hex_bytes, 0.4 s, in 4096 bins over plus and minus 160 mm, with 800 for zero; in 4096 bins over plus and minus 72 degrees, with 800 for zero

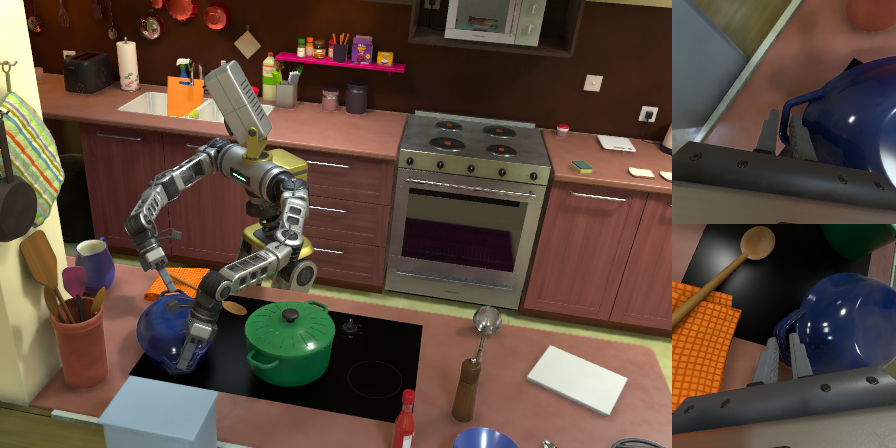R -423 1041 1535, 50 79 -36, 29 -54 -79, 16. L -321 1039 1213, -37 86 -35, -25 27 93, 16. Base. Camera 1131, 3 46 89, 100 -6 0

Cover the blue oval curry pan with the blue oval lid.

7FD80B706800800800DB68407EB6F7800800800DB7800800800
